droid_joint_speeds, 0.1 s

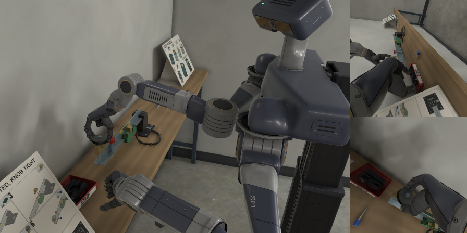R joints -64 89 82 72 -81 -60 -9, 603 25 173, 0 0 -100, 100 1 0, 43, tips 15 16 124, 24 75 126, 6 73 125, -10 42 56, -22 41 51. L joints 90 77 -101 113 104 -34 -95, 468 248 113, 71 1 -71, -4 100 -3, 20, tips 15 -22 124, 15 -71 125, 6 -43 74, -10 -40 66, -21 -39 60. Torso joints 593. Base. Camera 133 860 721, 21 -87 -44, -96 -26 5

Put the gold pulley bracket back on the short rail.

[-0.10, -0.13, 0.00, 0.09, 0.10, 0.18, -0.11, 0.71, 0.000, 0.000, 0.000, 0.000, 0.000, 0.000, 0.000, 0.000, 0.000, 0.000, 0.000, 0.000, 0.000, 0.000, 0.000, 0.00, 0.00, 0.00, 0.00, 0.00, 0.00, 0.00, 0.79, 0.000, 0.000, 0.000, 0.000, 0.000, 0.000, 0.000, 0.000, 0.000, 0.000, 0.000, 0.000, 0.000, 0.000, 0.000, 0.000, 0.000, 0.000, 0.00]
